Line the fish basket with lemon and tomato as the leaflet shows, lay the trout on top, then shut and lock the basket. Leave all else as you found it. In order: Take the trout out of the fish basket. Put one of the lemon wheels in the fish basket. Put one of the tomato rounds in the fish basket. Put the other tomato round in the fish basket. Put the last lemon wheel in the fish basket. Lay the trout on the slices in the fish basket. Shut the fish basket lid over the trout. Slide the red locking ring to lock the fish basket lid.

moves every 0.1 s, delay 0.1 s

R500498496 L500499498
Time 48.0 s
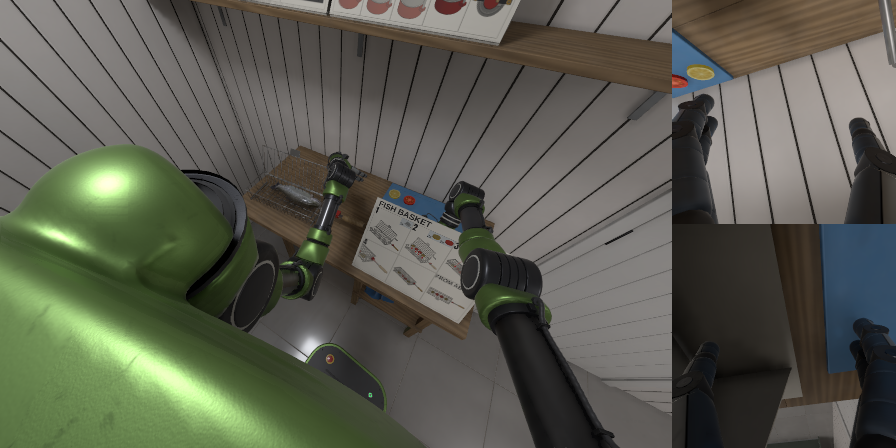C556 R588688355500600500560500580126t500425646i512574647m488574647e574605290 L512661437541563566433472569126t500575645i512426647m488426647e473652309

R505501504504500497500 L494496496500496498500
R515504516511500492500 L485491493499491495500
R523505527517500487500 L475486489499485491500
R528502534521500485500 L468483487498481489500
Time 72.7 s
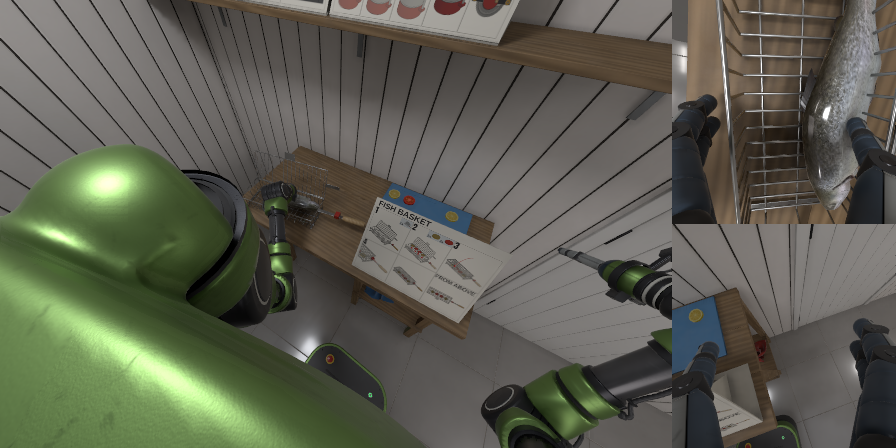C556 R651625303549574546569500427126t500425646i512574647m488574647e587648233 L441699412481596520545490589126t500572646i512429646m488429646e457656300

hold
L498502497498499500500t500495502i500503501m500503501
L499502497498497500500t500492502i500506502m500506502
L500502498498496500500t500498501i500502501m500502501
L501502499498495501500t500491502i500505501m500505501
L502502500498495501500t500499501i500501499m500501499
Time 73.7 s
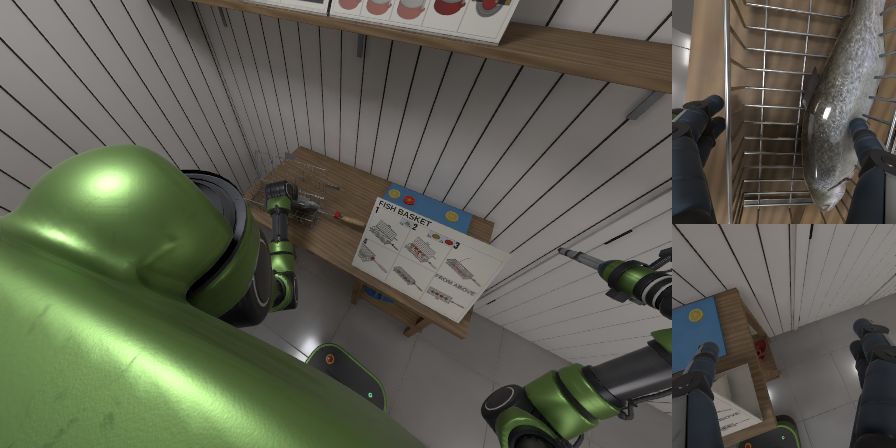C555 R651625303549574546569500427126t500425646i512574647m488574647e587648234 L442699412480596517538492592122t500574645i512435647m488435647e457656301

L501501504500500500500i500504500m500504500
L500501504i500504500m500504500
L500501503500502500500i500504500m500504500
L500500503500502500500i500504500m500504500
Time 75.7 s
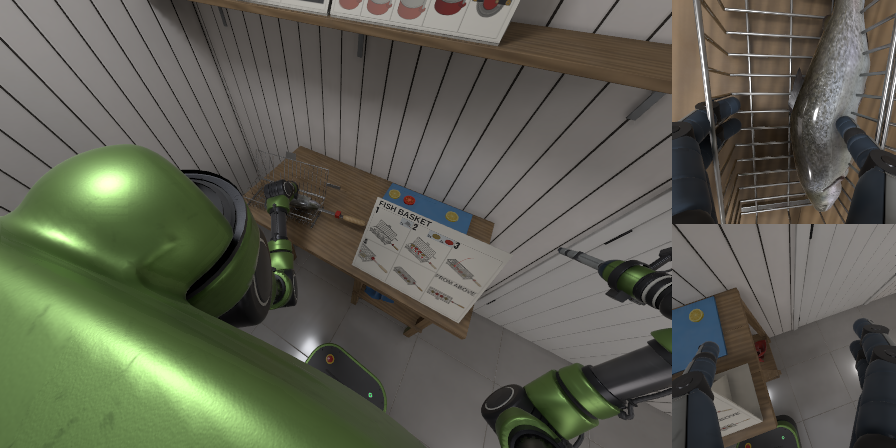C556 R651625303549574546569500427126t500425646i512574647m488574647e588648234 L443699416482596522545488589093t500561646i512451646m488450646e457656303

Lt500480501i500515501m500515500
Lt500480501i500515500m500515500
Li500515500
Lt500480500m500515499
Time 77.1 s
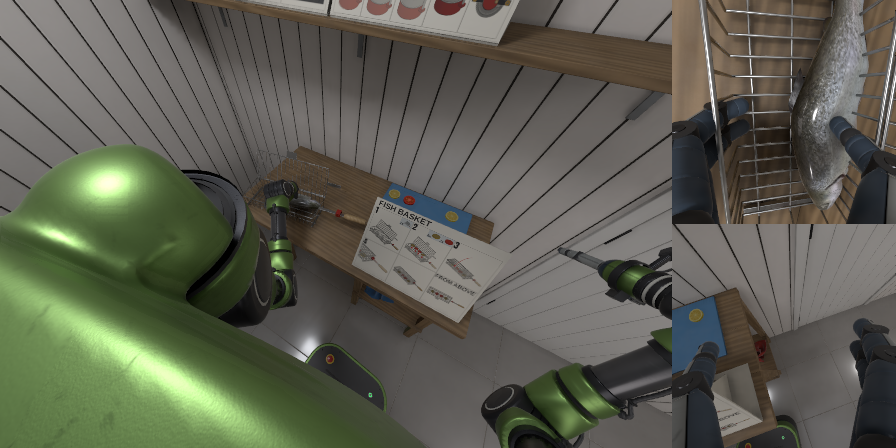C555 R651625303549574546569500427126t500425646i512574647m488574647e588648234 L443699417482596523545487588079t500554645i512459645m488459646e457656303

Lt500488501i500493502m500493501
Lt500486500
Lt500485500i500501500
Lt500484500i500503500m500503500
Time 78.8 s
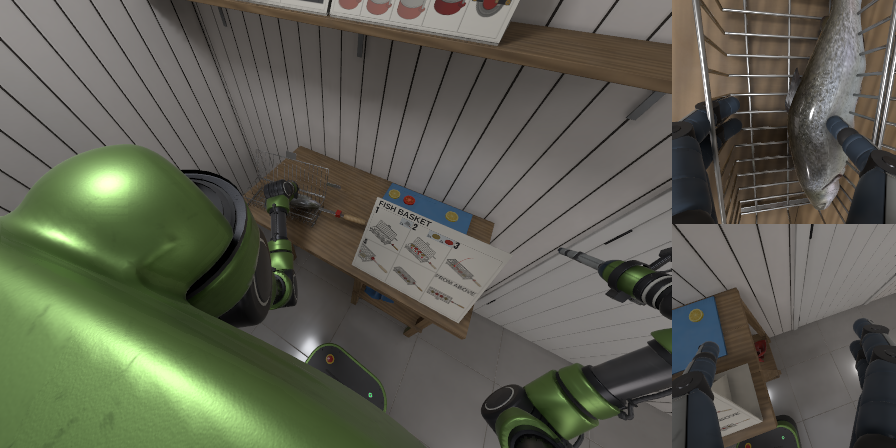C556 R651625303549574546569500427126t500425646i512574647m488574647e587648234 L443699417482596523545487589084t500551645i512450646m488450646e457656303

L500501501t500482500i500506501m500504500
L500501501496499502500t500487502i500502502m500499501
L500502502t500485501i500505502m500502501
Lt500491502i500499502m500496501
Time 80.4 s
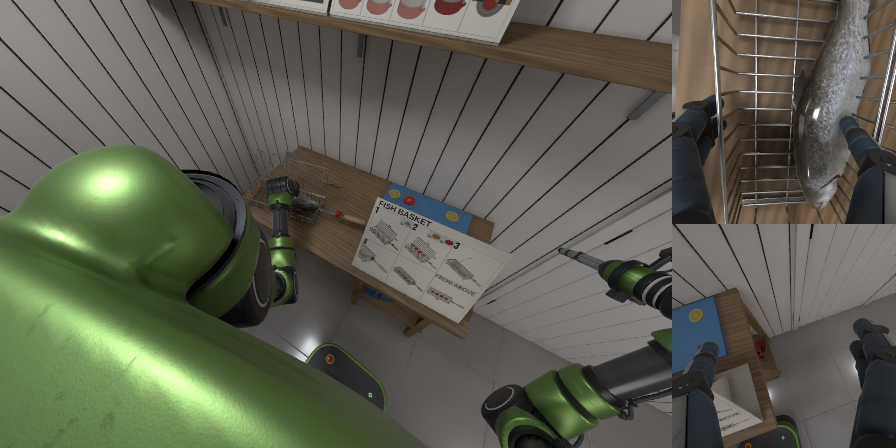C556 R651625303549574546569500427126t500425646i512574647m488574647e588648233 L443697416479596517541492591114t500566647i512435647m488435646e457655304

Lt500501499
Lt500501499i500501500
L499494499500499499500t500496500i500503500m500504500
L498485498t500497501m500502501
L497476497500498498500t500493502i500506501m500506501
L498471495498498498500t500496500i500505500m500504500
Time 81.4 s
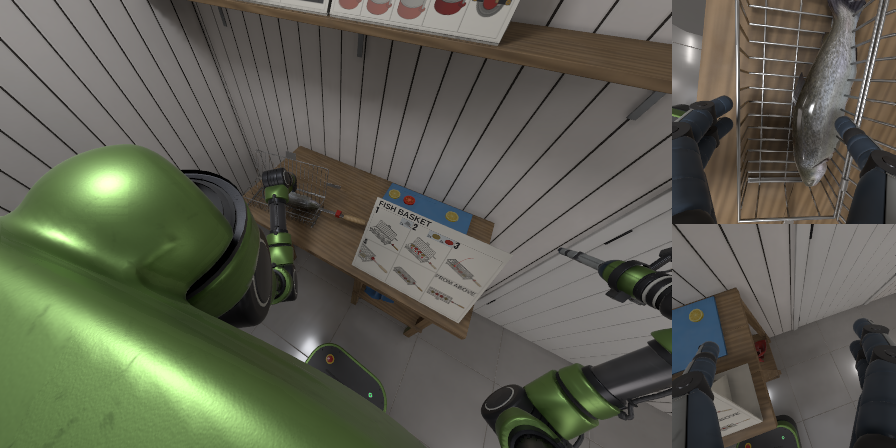C556 R651625303549574546569500427126t500425646i512574647m488574647e587648233 L443688415482597514538493592101t500560646i512443647m488441647e457654306

L502494505498499497500t500496500i500505500m500505500
L502498506498500497500t500495500i500505500m500506500
L502501506499500497500i500505500m500505500
L501504505500500496500t500495500i500505500m500505500
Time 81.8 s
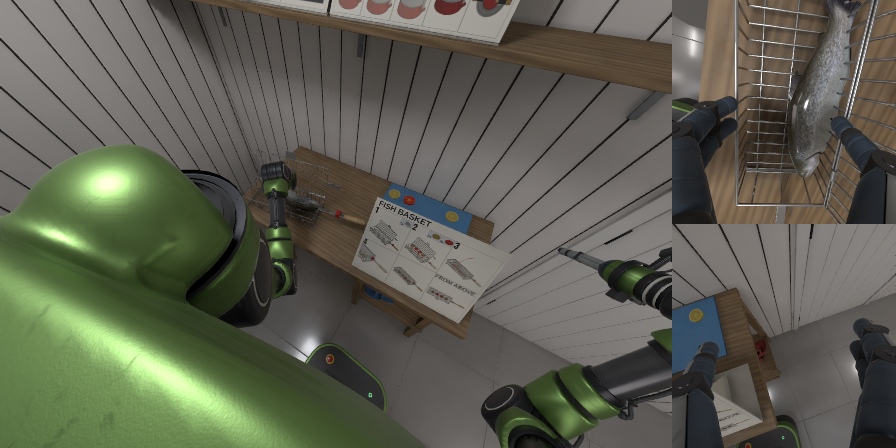C556 R651625303549574546569500427126t500425646i512574647m488574647e587648233 L444685416484598512536495593091t500556646i512449647m488447647e456653310

L501506504501500496500t500496500i500505500m500505500
L501508504502500496500t500495500i500505500m500505500
L501511504503501495500t500496500i500505500m500505500
L501514504505501494500t500495500i500505500m500505500
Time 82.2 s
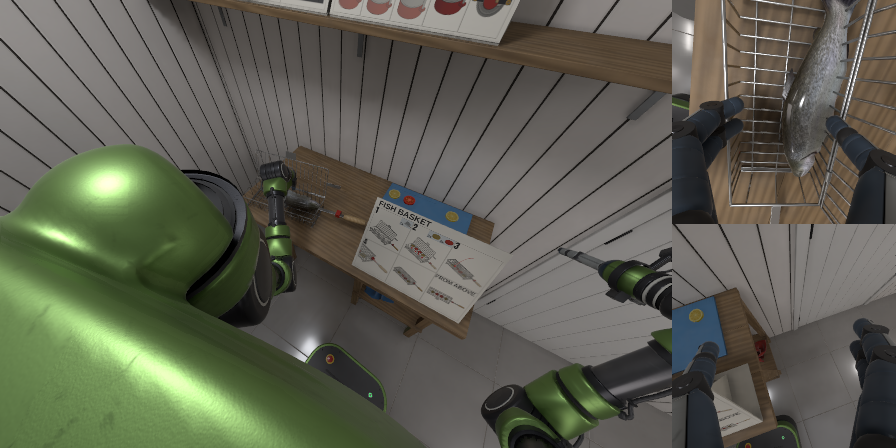C556 R651625303549574546569500427126t500425646i512574647m488574647e587648233 L444687418488599512536493593080t500550646i512454647m488453646e456652311

L501517504507500494500t500495500i500505500m500505500
L502519503508500495500t500495500i500505500m500505500
L502520503509500496500t500495500i500505500m500505500
L502520503510500496500t500495500i500505500m500505500
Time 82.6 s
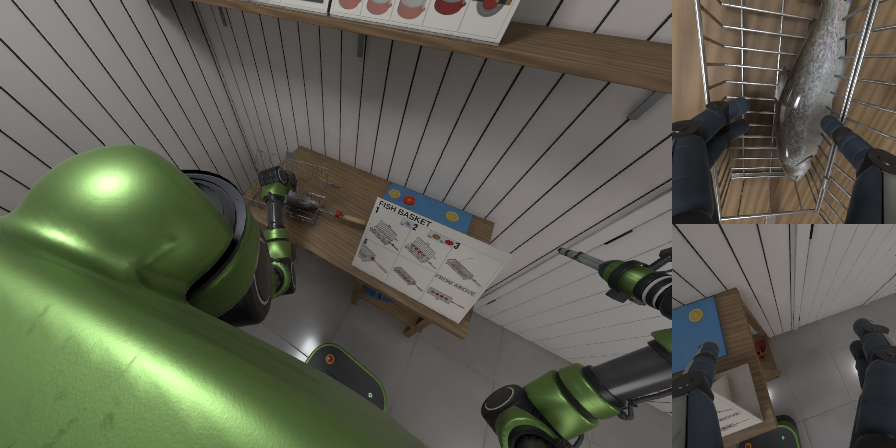C556 R651625303549574546569500427126t500425646i512574647m488574647e588648233 L445692420494598517536486592069t500545646i512460647m488458646e455653309

L501519503509500497500t500495500i500505500m500505500
L501517503507500498500t500495500i500504500m500505500
L501513503t500495500i500505500m500505500
L501510503t500495500i500504500m500505500
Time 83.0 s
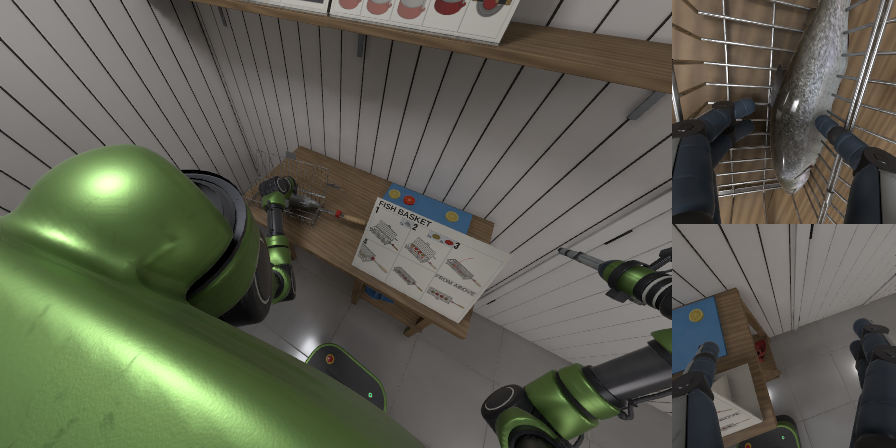C556 R651625303549574546569500427126t500425646i512574647m488574647e587648233 L445698421497596526535476591058t500539646i512465647m488464646e455654306

L501508502501500499500t500495500i500505500m500505500
L501507502t500494500i500504500m500505500
L501506502t500488500i500512500m500512500
L501505502499500500500t500488500i500512500m500512500
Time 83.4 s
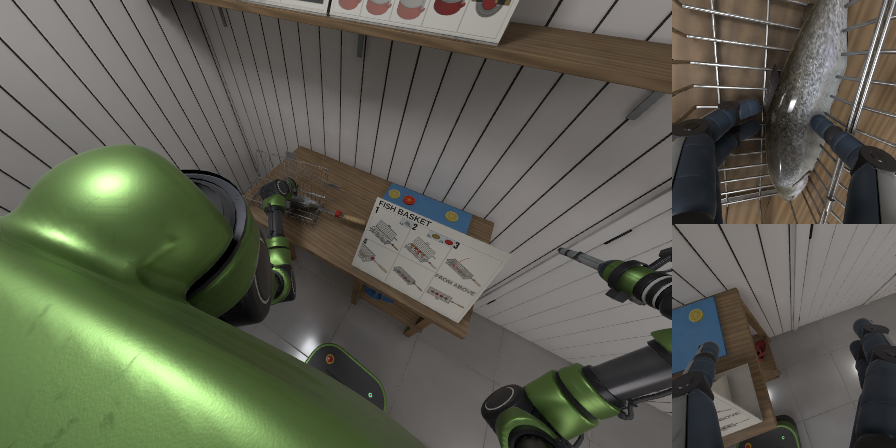C555 R651625303549574546569500427126t500425646i512574647m488574647e587648234 L446700423498596529535473590048t500535645i512470647m488469647e455655306

Lt500502500i500511500m500512500
Lt500493498i500504498m500506498
Lt500486497i500509497m500510497
Lt500480496i500511496m500512496
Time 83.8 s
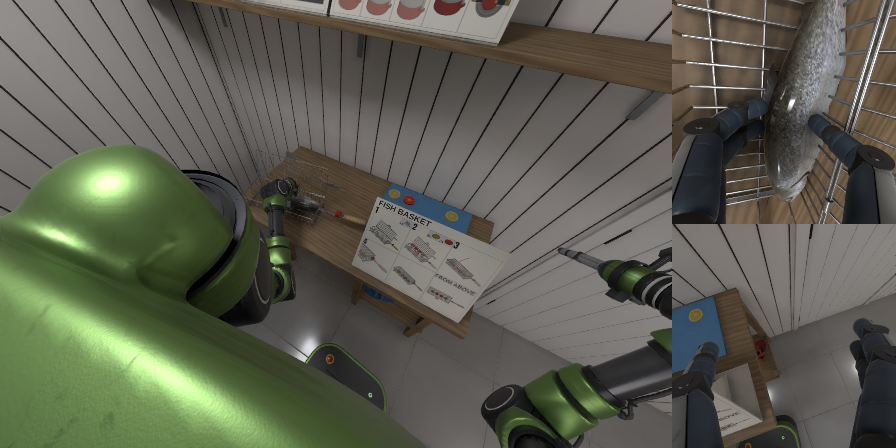C555 R651625303549574546569500427126t500425646i512574647m488574647e587648234 L446700424498596529535473590040t500533645i512477647m488475648e455654307

Lt500482496
hold
hold
L500501499498500500500
L500497499497500501500
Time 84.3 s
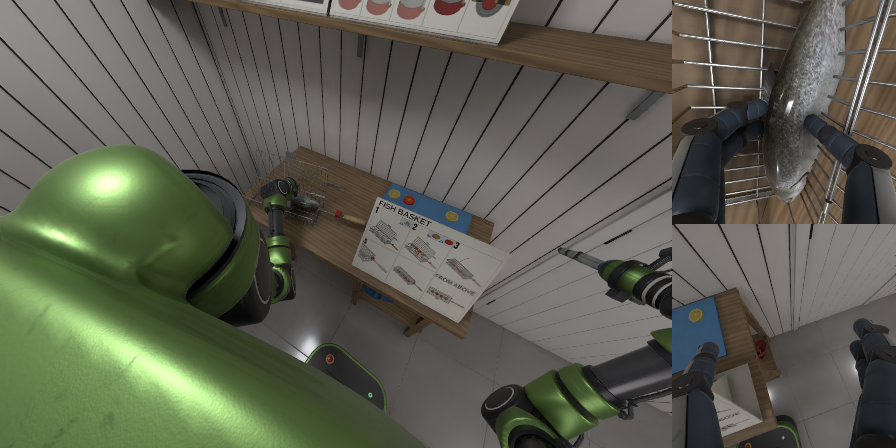C555 R651625303549574546569500427126t500425646i512574647m488574647e587648234 L446700424498596529535473590036t500528645i512477647m488474647e455654307

L499493497495500501500
L498490494493500502500
L497489491490500504500
L495489488487500505500
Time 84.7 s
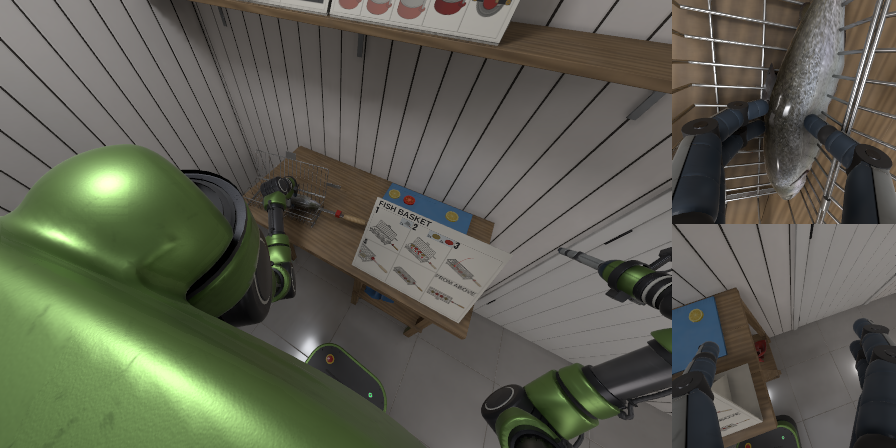C556 R651625303549574546569500427126t500425646i512574647m488574647e588648233 L446699423497597526536477591035t500528645i512477647m488475647e455654307

L494492485486500506500
L494495484485500506500m500511496
L495502485485500506500t500489497i500505499m500508498
L496506488486500505500t500491498i500504499m500505499
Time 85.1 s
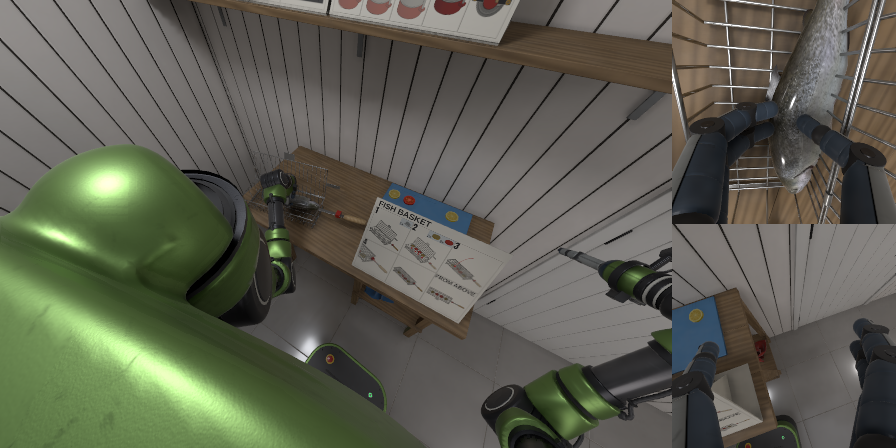C556 R651625303549574546569500427126t500425646i512574647m488574647e587648233 L444696420492599513536490593017t500519643i512487644m488485644e455652311

L497509491489500504500t500507503i500495503m500496503
L498509493t500502502i500497502m500497502
L500499499501500500500t500496500i500502501m500502501
L500499501502500499500t500489497i500508497m500507497
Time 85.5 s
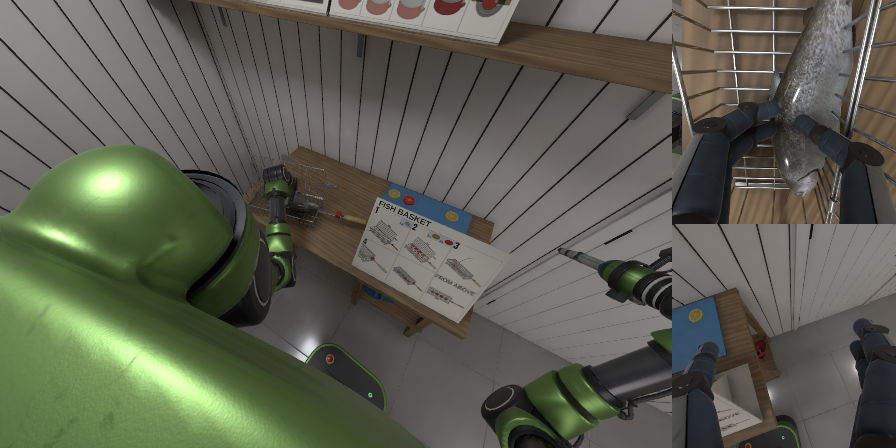C556 R651625303549574546569500427126t500425646i512574647m488574647e587648233 L443697417488599502537502593017t500520643i512486645m488485645e455651314

hold
Lt500490497i500506498m500506498
hold
Lt500495500i500501501m500504500
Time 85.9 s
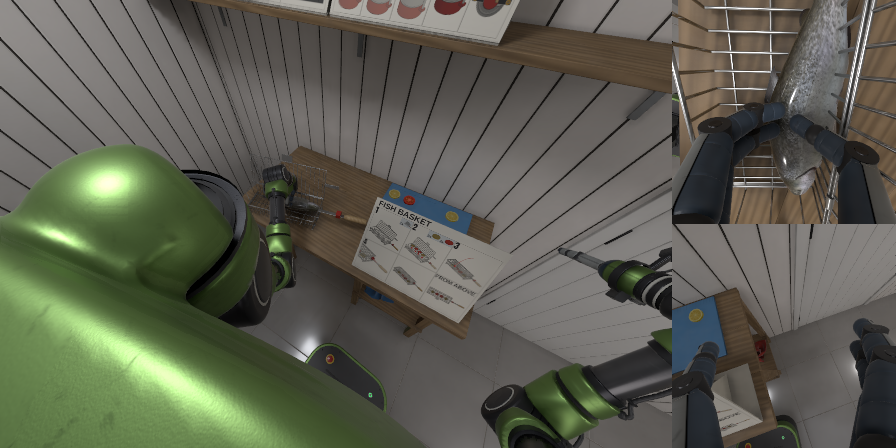C556 R651625303549574546569500427126t500425646i512574647m488574647e587648233 L444696418489599505537500593005t500514642i512493643m488489644e455651314

L500502501500501500500t500498500i500499501m500502500
L501503505500503500500t500499501i500497502
L503504509500505500500t500500501m500501501
L504504512499507500500t500502502i500497502m500500501
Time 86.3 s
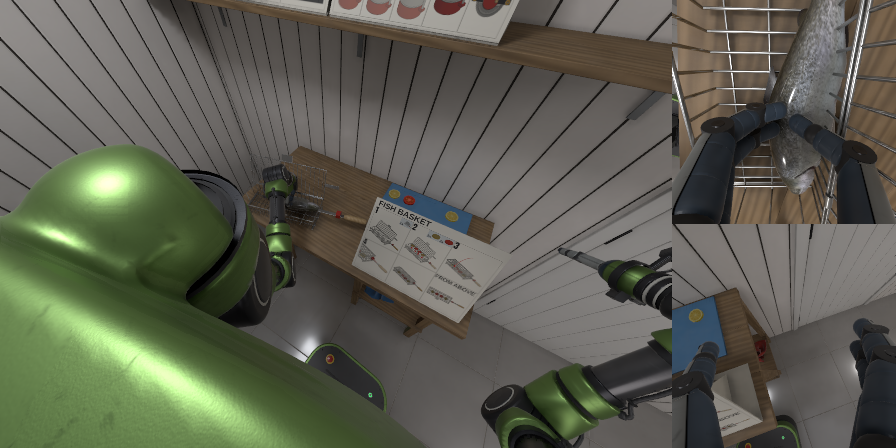C556 R651625303549574546569500427126t500425646i512574647m488574647e587648234 L444696419489599505538500593005t500513643i512494644m488489645e455651315

L505504515499508500500
L505504517500509500500i500498501
L506504518500509500500
L506504516500509500500m500502500
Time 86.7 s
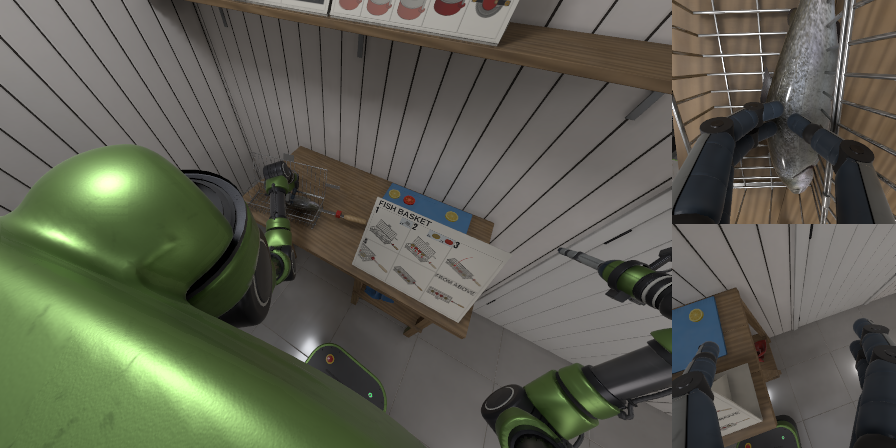C555 R651625303549574546569500427126t500425646i512574647m488574647e588648234 L445696423489599505544500590006t500512643i512491645m488487646e455649320

L505502512t500505502i500497501m500500501
L503500507i500496501m500499501
L502494503t500513502i500486501m500489500
L501487501t500517502i500483501m500485500
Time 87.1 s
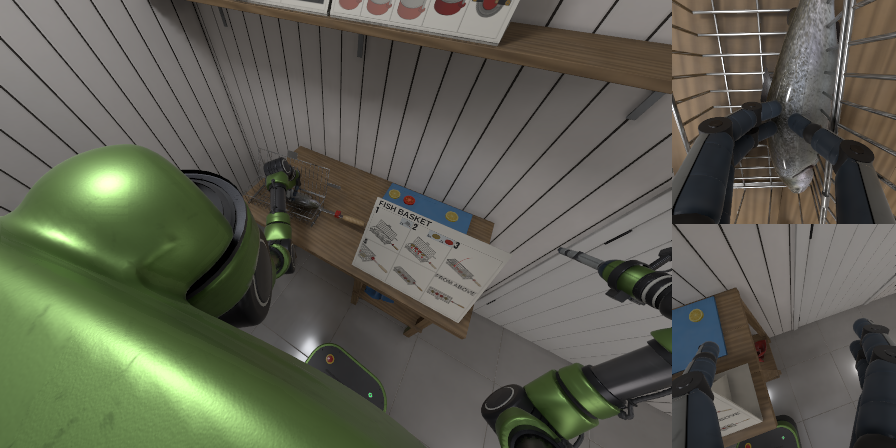C555 R651625303549574546569500427126t500425646i512574647m488574647e588648234 L447696427490599506551500586008t500513644i512489646m488486647e454647323

L501486501t500520502i500486500m500483500
Lt500516500m500492500
Lt500511500
Lt500507499m500501500
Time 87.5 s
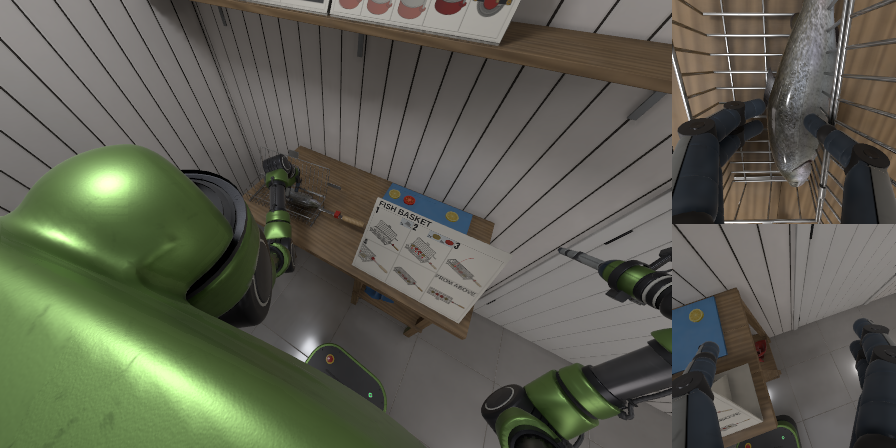C556 R651625303549574546569500427126t500425646i512574647m488574647e588648233 L447693427490599506551500586041t500530646i512473647m488471647e454646323

Lt500504500
Lt500502500
L501498499t500506500i500494500m500495500
L501494497501497501500t500507500
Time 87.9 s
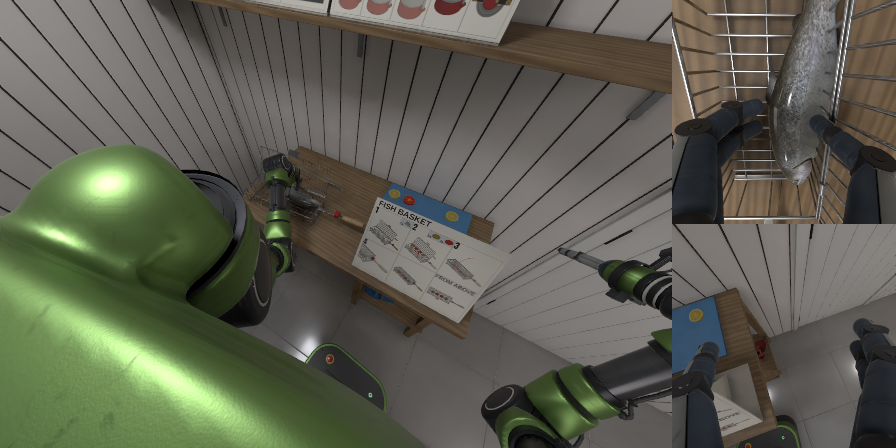C556 R651625303549574546569500427126t500425646i512574647m488574647e588648233 L447692427490599506551500586045t500534645i512472647m488472647e454646323

L502488494503492503500i500495500
L502483491504491505500t500509500i500495500m500494500
L503480489504494506500i500496500
L503482489504497506500t500502500i500494500m500494500
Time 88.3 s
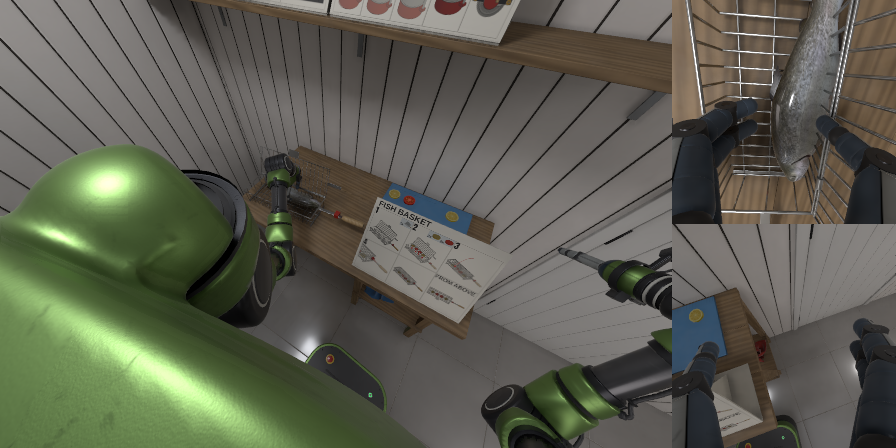C556 R651625303549574546569500427126t500425646i512574647m488574647e588648233 L447689426486599508546499589059t500542645i512466647m488466647e455647321

L503486489504499506500i500494500m500495500
L504491490504499506500t500500501i500494500m500494500
L505495490504500506500
L506497491504500506500t500503500i500495500m500494500
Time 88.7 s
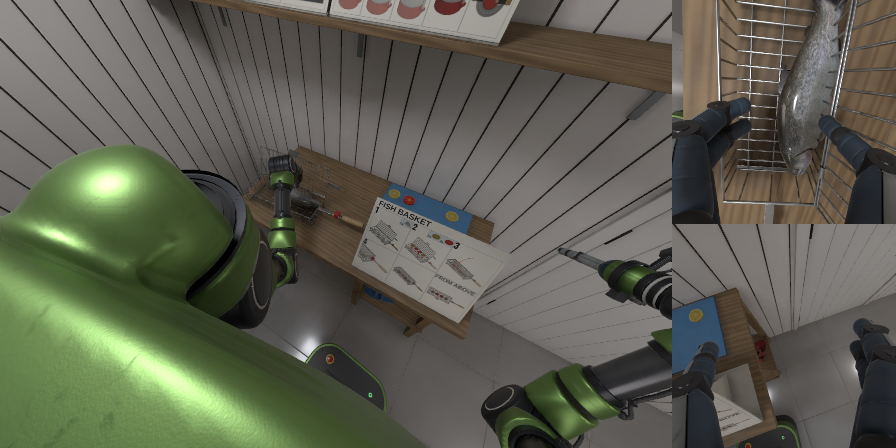C556 R651625303549574546569500427126t500425646i512574647m488574647e587648233 L448685423480597512544498590067t500543645i512459647m488459647e457650317

L507499490503500506500t500502500i500497500m500497500
L508499490504500506500t500505500i500494500m500494500
L508500490504500506500t500502500i500497500m500498500
L508500490504500506500t500506500i500493500m500494500
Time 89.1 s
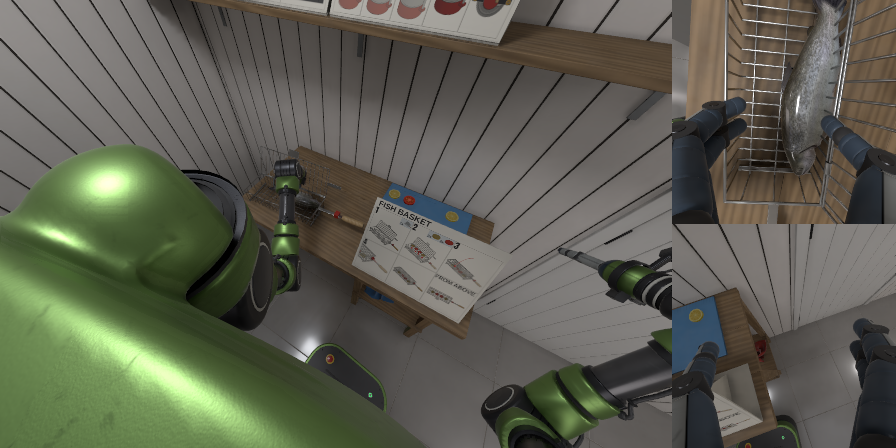C556 R651625303549574546569500427126t500425646i512574647m488574647e587648233 L450685420474595515544498590075t500547646i512455647m488454647e459652312

L509500490504500506500t500503500i500497500m500497500
L509500489504500506500t500507500i500493500m500493500
L509500489504499506500t500503500i500497500m500497500
L508500489504499506500t500507500i500493500m500493500
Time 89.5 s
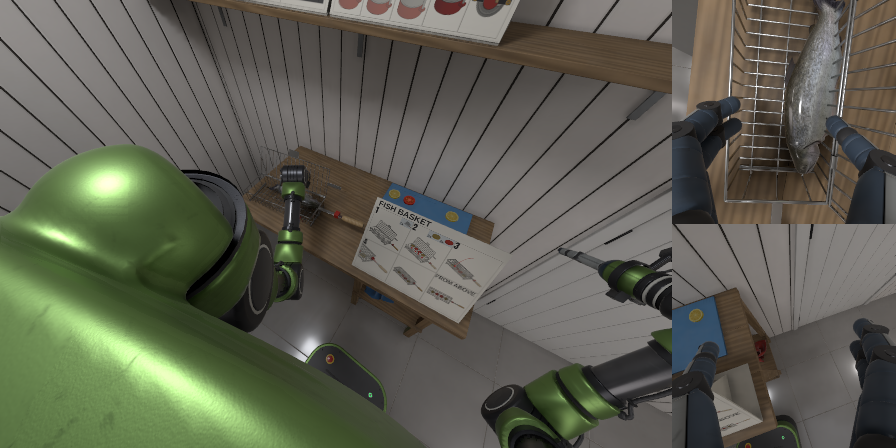C556 R651625303549574546569500427126t500425646i512574647m488574647e587648233 L453685418468593519544497590086t500552646i512449647m488449647e461654308

L508500490504499506500t500503500i500497500m500497500
L507500490504500506500t500507500i500493500m500493500
L507501491504500506500t500503500i500497500m500497500
L506501492504500506500t500507500i500493500m500493500
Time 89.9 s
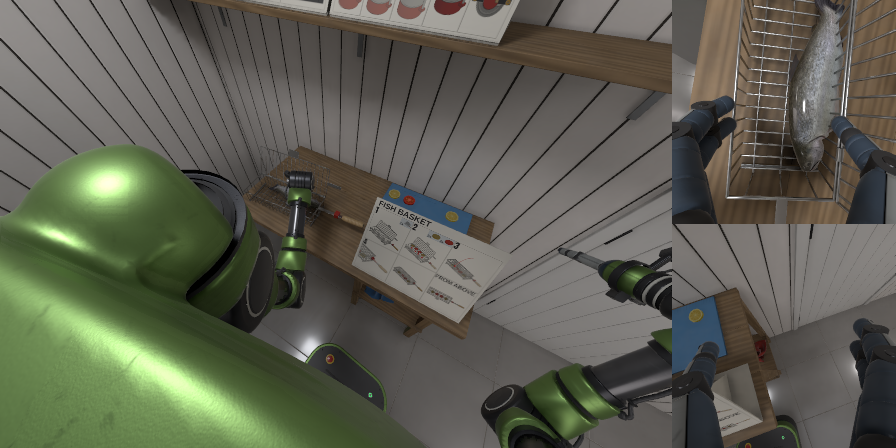C556 R651625303549574546569500427126t500425646i512574647m488574647e587648233 L455685415462590523544496590097t500558646i512443647m488444647e462655303

L506501492504500506500t500503500i500497500m500496500
L505502493503500506500t500507500i500493500m500493500
L505504493504500506500t500504500i500496500m500496500
L504507494504500506500t500506500i500494500m500494500
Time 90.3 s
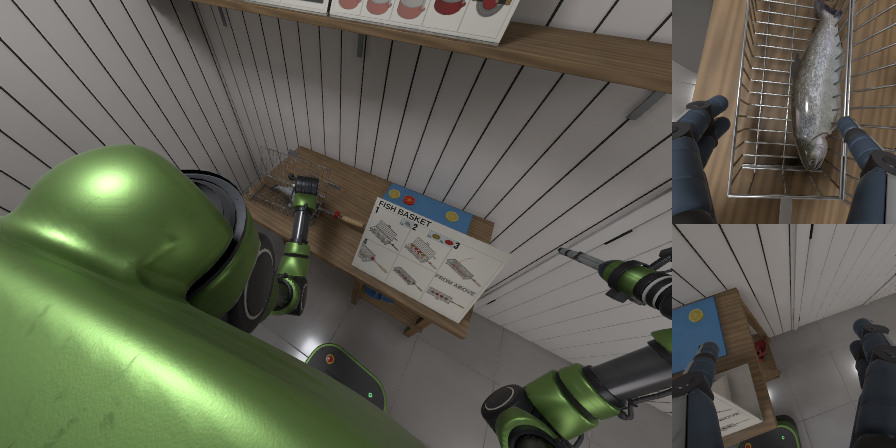C556 R651625303549574546569500427126t500425646i512574647m488574647e587648233 L457685413456586526544495590110t500564646i512437647m488437647e463657299

L502508495504500506500
L502513496503500505500
L503519497
L503524498
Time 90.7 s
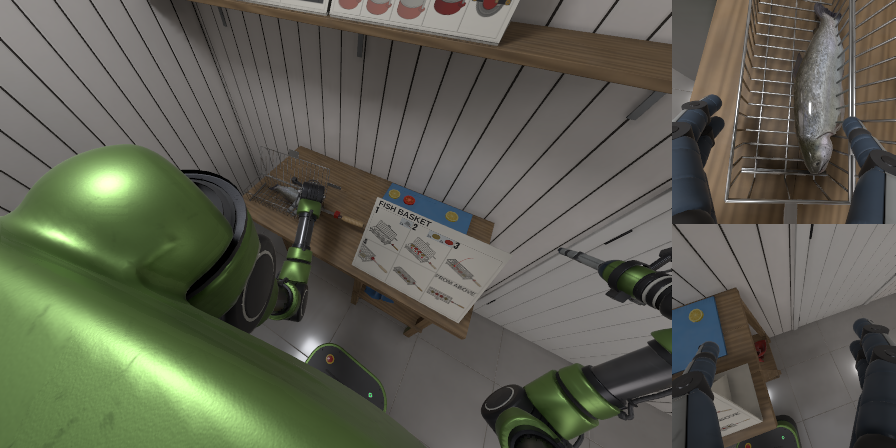C556 R651625303549574546569500427126t500425646i512574647m488574647e587648233 L458688412451582529544495589119t500569646i512433647m488432647e464657296

L502525499
L501523499
L500520499
L499516499
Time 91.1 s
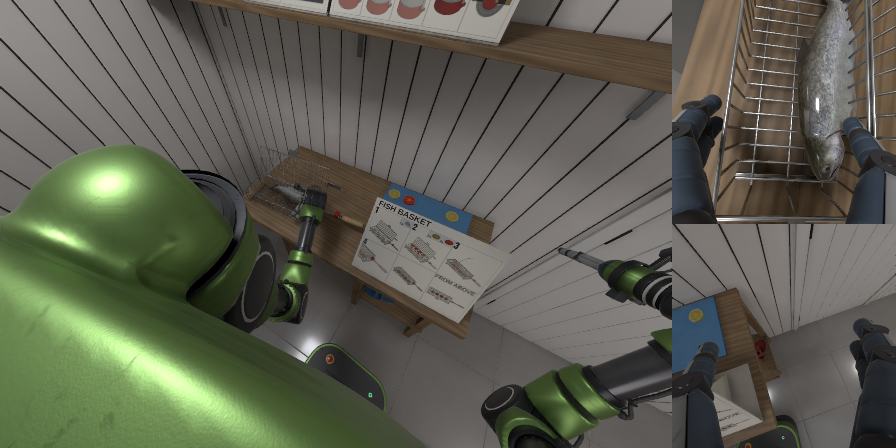C556 R651625303549574546569500427126t500425646i512574647m488574647e587648233 L458696412450582529544495589119t500569646i512433647m488432647e464658294

L499513499
L499509499
hold
Lt500499500
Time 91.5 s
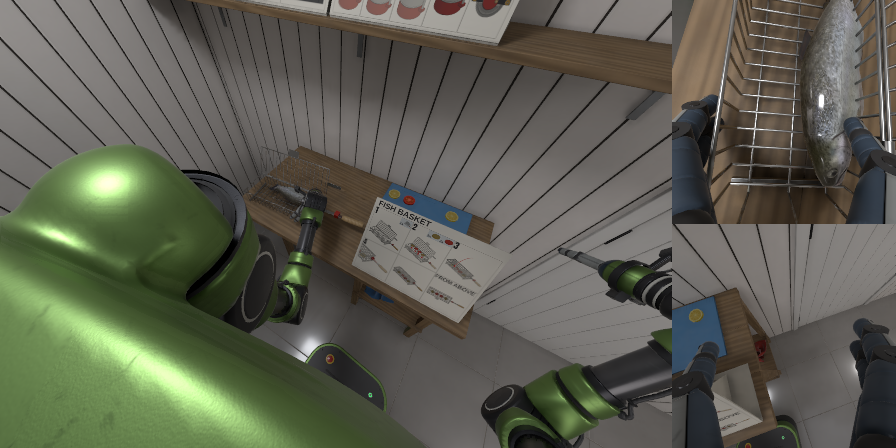C555 R651625303549574546569500427126t500425646i512574647m488574647e587648234 L458699412450581530544494589120t500570646i512433647m488432647e464658294

hold
Lt500498500
hold
Lt500496500i500501499m500499499
Lt500488501i500510500
Lt500486501i500511500m500499500
